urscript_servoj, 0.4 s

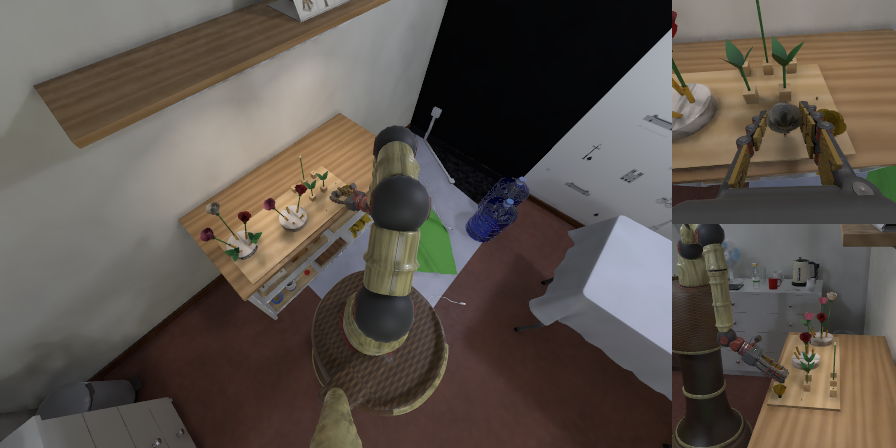R joints 50 48 46 79 126 53 7, 573 -372 80, 84 0 -55, 0 -100 0, 49. Torso joints 418. Base. Camera 27 138 1093, 37 -34 -87, -68 -74 0
servoj([0.8775, 0.8455, 0.7980, 1.3726, 2.1934, 0.9200, 0.1151])
rq_move(160)
set_torso([0.418])
set_base([0.000, 0.000, 0.0000])

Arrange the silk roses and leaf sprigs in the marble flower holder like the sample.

servoj([0.8077, 0.6674, 0.7623, 1.4848, 2.1966, 0.8504, 0.2148])
rq_move(173)
set_base([0.000, 0.000, -0.0001])
